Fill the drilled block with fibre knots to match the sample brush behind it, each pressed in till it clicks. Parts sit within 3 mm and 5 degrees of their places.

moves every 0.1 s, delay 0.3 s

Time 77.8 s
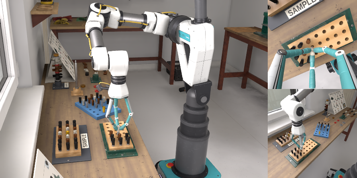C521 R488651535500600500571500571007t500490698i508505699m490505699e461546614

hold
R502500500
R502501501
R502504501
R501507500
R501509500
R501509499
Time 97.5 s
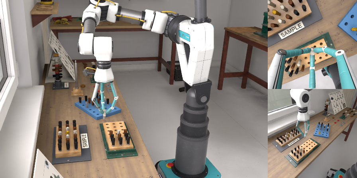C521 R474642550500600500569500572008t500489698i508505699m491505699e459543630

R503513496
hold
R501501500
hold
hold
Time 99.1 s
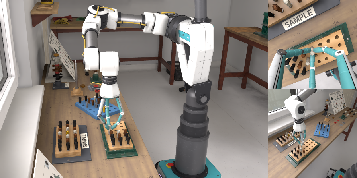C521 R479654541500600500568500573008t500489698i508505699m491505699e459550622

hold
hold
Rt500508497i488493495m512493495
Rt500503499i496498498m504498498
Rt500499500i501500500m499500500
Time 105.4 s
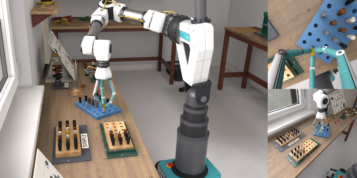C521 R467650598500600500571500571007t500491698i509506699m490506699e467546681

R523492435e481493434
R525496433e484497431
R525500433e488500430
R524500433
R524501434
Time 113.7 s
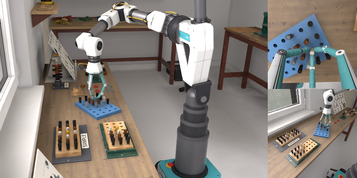C521 R452658631500600500534500594010t500488700i510506700m490506700e485553707

R501497500
R501490500
R501481499
R502467497
R504457492
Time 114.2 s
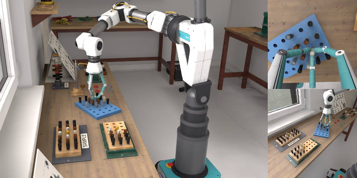C521 R452657631500600500534500594007t500490699i508505699m491505699e485553707

R511458478e495485492
R519468462501500500500e483482479
R526482449e473482467
R529491443e468487458
R531497441e467490453
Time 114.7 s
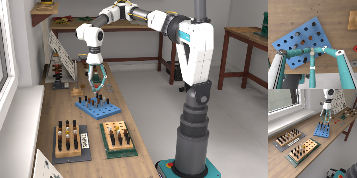C521 R454643625500600500534501594007t500490699i508505699m491505699e484548705

R530499440e468491449
R529499440e470493447
R530498440e473493444
R530499441e476494442
R530499440
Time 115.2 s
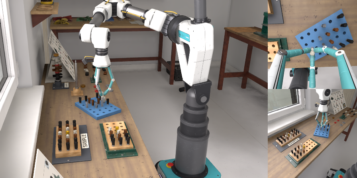C521 R466641600500600501533499594007t500490699i508505699m491505699e470541684

R530499440
R530499441
R529499441
R530500441e494500436
R530502441e498500435
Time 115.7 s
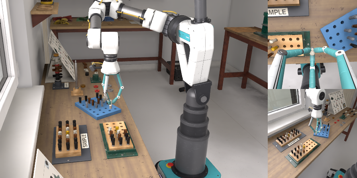C521 R479641575500600501534499594007t500490699i508505699m491505699e461539656

R529506443
R525514451
R519521461
R512523477
R506521489
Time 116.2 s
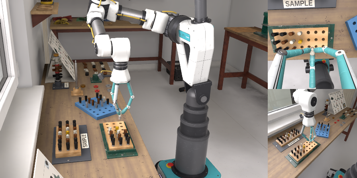C521 R491643550500600501534499594007t500490699i508505699m491505699e460540627

R503513497
hold
hold
hold
hold
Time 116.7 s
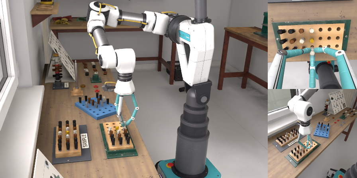C521 R494651544500600501534500594007t500490699i508505699m491505699e460545619

hold
R501502499
R501505499
R501509500
R501510500
R501510500
R501508499
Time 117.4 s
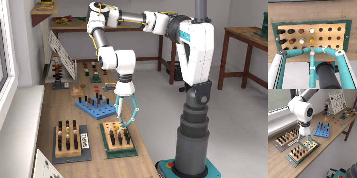C521 R494652544500600500533500594007t500490699i508505699m491505699e460546619

R501505499
hold
Rt500511496m518491492
hold
hold
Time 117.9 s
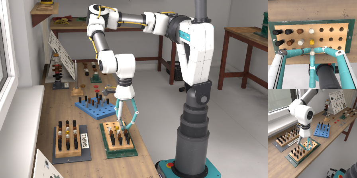C521 R494656545500600500534500594007t500490699i508505699m491505699e460548619

Rt500506498i491495496m509495496
Rt500501500i499500500m500500501
Rt500499500i501501500m499500500
Rt500498500i501501500m499501500
Rt500498499i502500499m499501499
Rt500497500i502501500m498501500
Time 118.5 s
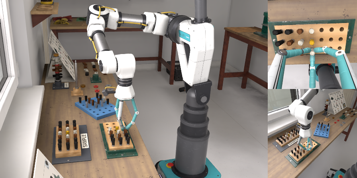C521 R494656545500600500534500594010t500489699i509506699m490506700e460548619

Rt500496500i503502500m497502500
Ri503502500m497502500
Ri503501500m497501500
hold
R501495499
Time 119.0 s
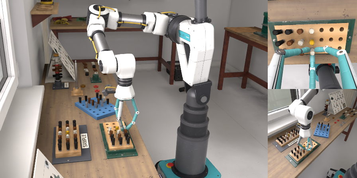C521 R494656545500600500534500594017t500484699i512508699m487508699e460548619

R501487499
R500476501t500499500
R499464505
R493465518
R486476534e497483544
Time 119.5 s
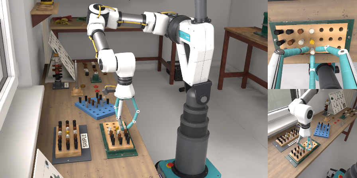C521 R494652544500600500534500594021t500483699i515508699m485508699e460546619

R478490550e496492559
R475497558e498496566
R474499559e501500569
R474499559e506499568
R474499558
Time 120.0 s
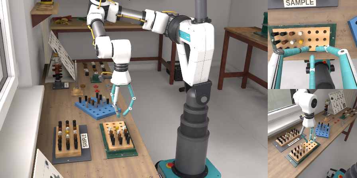C521 R487644559500600500534500594021t500483699i515508699m485508699e459540638

R474499558
R475500559
R474500559
R474499559e526507567
R474499558e529508562
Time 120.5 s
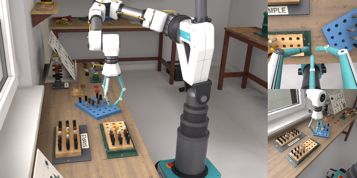C521 R475643585500600500534500594021t500483699i515508699m485508699e463541668

R474499558e532509559
R475501558e534510555
R477505554e532512547
R480513546e527515538
R485518533e518515525
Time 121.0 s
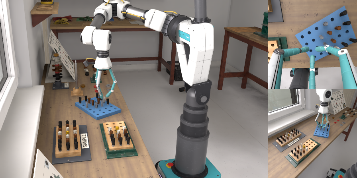C521 R463644610500600500534500594021t500483699i515508699m485508699e476544694

R491519519e509512513
R497514508e503507505
Re501503502
R501502500
hold
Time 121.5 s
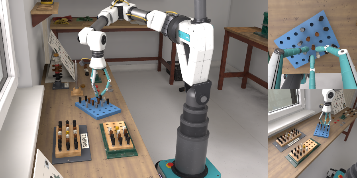C521 R457651624500600500533500594021t500483699i515508699m485508699e483549704

hold
hold
R501503499
R501507499
R501511499
R501513499
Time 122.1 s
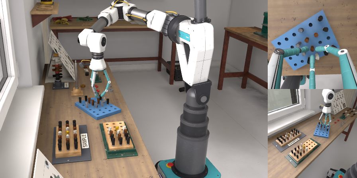C521 R457651624500600500534500594021t500483699i515508699m485508699e483549704

R501512499
R501511499
hold
hold
hold
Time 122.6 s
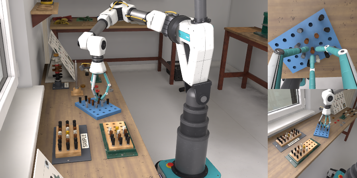C521 R457657624500600500534500594021t500483699i515508699m485508699e481551703

hold
R501499500t500504500i497498500m504498500
Rt500509500
Rt500503500i497498500m504498500
Rt500504500i496498500m504498500
hold
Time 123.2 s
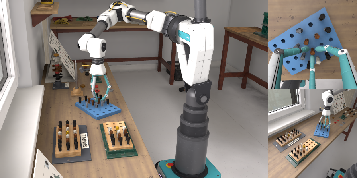C521 R457658624500600500534500594018t500485699i513508699m487508699e481552703

Ri496498500m501500500
Rt500503499i494497498m507496497
Rt500508497i488493495m513492494
Rt500512495i483491492m518490492
hold
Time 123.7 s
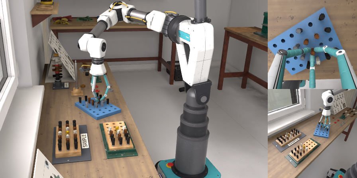C521 R457658624500600500534500594011t500489699i511506700m489506700e481552703

R501494499i484492493
R501486499t500510496
R502473497500501500500e505490504
R503459493500502500500e506486505
R507457481500503500500e498483495
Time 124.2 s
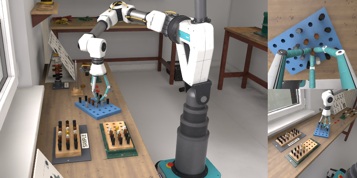C521 R457657624500600500534500594007t500491698i510505699m490505699e482551703

R511465463500504500500e484484477
R515479446500505500500e471485459
R516490437500505500500e466486449
R518496434500505500500e466488443
R518498434500505500500e469491440
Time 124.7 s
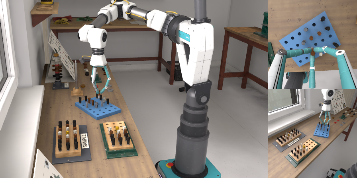C521 R459643617500600500537500593007t500491698i510505699m490505699e478544697

R519499434500505500500e472494437
R519499434499505500500e477496437
R519500434499505500500
R518499434499505500500
R518500434499505500500t500509497i484492493m518492493
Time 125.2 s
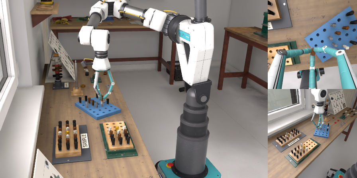C521 R466641589500600501544499590007t500491698i510505699m490505699e464540669

R518502434499505500500
R517508439499505500500e495506439
R515515448500505500500
R511521464
R506521480
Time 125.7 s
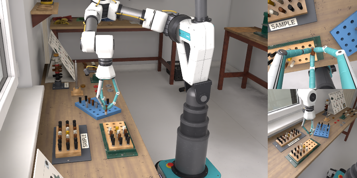C521 R474642561500600500551500586007t500491698i510505699m491505699e459541640

R503517492499501501500
hold
hold
R501500500i483493493
hold
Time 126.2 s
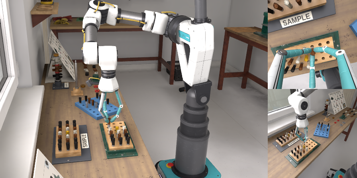C521 R477650549500600500554500584007t500491698i510505699m491505699e459545629

hold
hold
R501502500
R501505500
R501509500
R502511499
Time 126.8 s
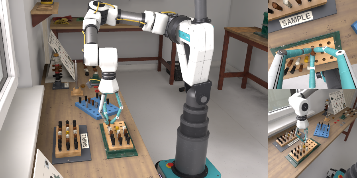C521 R477651549500600500554500584007t500491698i509505699m491505699e459545629

R502511499
R502509499
hold
hold
hold
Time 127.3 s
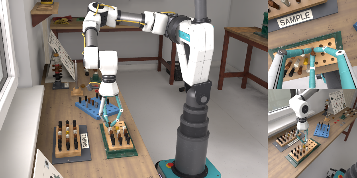C521 R477655549500600500554500584007t500491698i509505699m491505699e458548628

hold
hold
R501500500
hold
R500501500
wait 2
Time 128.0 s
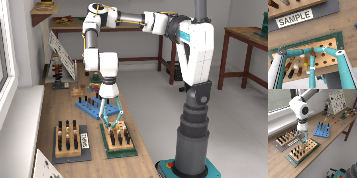C521 R477656549500600500554500584007t500491698i509505699m491505699e458548628

R501500500t500504499i491496497m509496497
Rt500499500i500500501m501500500
Ri501501500m499500500
Rt500499500i501501500m499501500
Rt500498500i501501499m498501500
Rt500497500i502501500m498501500
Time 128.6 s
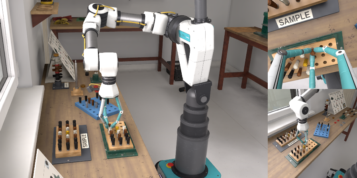C521 R477656549500600500554500584010t500490698i511506700m490506699e458548628

Ri502501500m498502500
Rt500497500i502501500m498502500
Rt500497501i502501500
Rt500497501i502501500m499501500
R501494499
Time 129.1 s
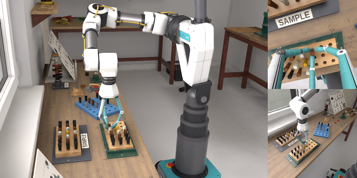C521 R477656549500600500554500584016t500487698i513507699m487507699e458548628

R501486499m499500500
R501474502500501500500t500499500
R500464508
R498465522500503500500
R494476542500504500500e502484547
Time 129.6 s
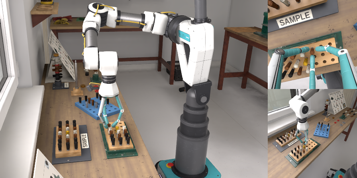C521 R477653549500600500554500584021t500483699i515508699m485509699e459546629

R492490558500506500500e503491562
R491497566500507499500e506496569
R491499568500507499500e510500571
R491499567501507500500e514501570
R490499567501506500500e519502570
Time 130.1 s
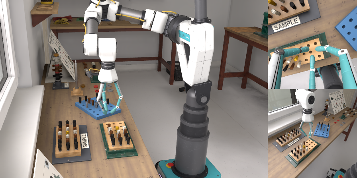C521 R474644567500600499560501580022t500483699i515508699m485508699e460540649

R490499567501507500500e524504569
R491500567501507500500e529505571
R491499567501507500500e534509570
R491500567501506500500e539512569
R491501567501507500500e543515565
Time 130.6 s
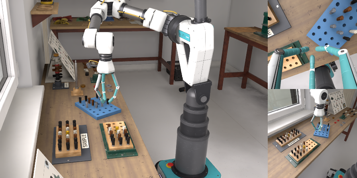C521 R469644596500600499568501574022t500483699i515508699m485508699e468540680

R492505563501506500500e543518557
R493511555501506500500e540524549
R495516540501505500500e530527535
R497520524e517522520
R498516511501502500500e506510507
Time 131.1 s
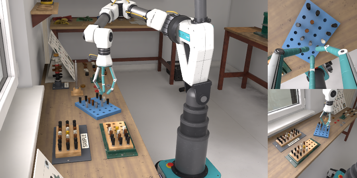C521 R465646624500600499574501567022t500483699i515508699m485508699e486547706

Re502505503
hold
hold
R502499499
hold
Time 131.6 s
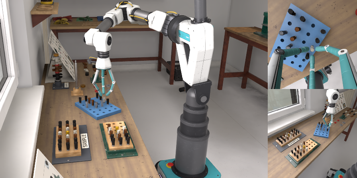C521 R464652630500600500576500564022t500483699i515508699m485508699e489552711

R501501499
R501504499
R501509500
R501512499
R502513499
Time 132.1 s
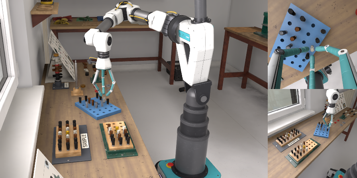C521 R464652630500600500576500565022t500483699i515508699m485508699e489552711

R502511499
R501509500
hold
hold
hold
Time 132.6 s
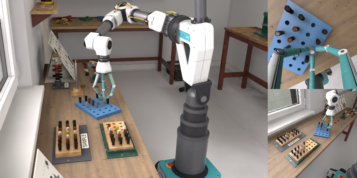C521 R464658630500600500576500565022t500483699i515508699m485508699e488554710

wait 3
R501498499
hold
hold
Rt500504500i496498500m504498500
hold
Rt500504500m504498500
Rt500504500i496498500m504498500
Rt500504500i496498500m504498500
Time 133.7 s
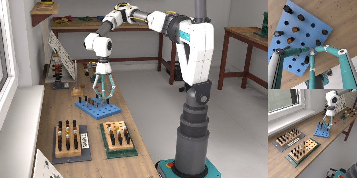C521 R464658630500600500576500564015t500486699i512507699m488507699e488554710

Rt500502499i497498499m503498499
Rt500506497i491495496m510494496
Rt500511495i485491493m516491492
R501494499t500512496i484491493m516491493
R501485499
R502471496e506492505
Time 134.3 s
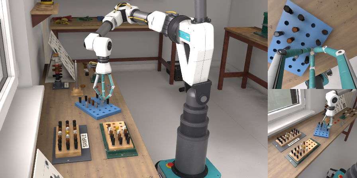C521 R464658630500600500576500564008t500489698i509505699m491505699e488554710

R503458491e504486502
R507456477500499500500e493481491
R512467459e477480475
R516482443500498500500e463482457
R517492434e457485445
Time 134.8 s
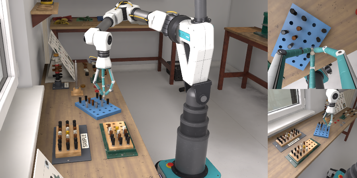C521 R465646627500600500576500565008t500489698i509505699m491505699e488550710

R518496431500498500500e457488438
R519498431e461490435
R519499432500498500500
R518499432
R519499432
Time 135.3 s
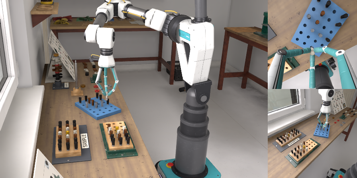C521 R471642601500600500575500567008t500489698i509505699m491505699e471543685

R519500431499499500500e481499429
R518500431499498500500
R519501432
R517507437
R515515446499499500500
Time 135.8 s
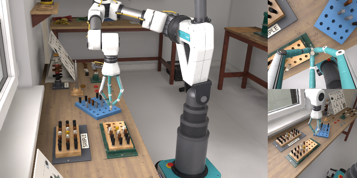C521 R479642572500600501573499568008t500489698i509505699m491505699e460541653

R512521460499499500500
R507522477
R503518491
R501510498
hold
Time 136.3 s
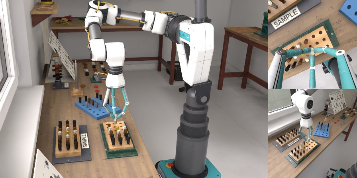C521 R485648551500600500572499569008t500490698i509505699m491505699e458546630

hold
Ri485490493m515491493
hold
hold
R502500500
R502502500
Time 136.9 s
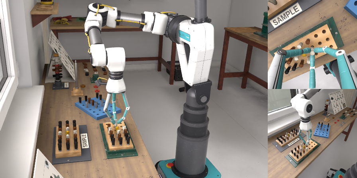C521 R485651550500600500572500569008t500489698i509505699m491505699e458548630

R502505500e500500499
R501507500e500502498
R501508499
R501508500
R501507500
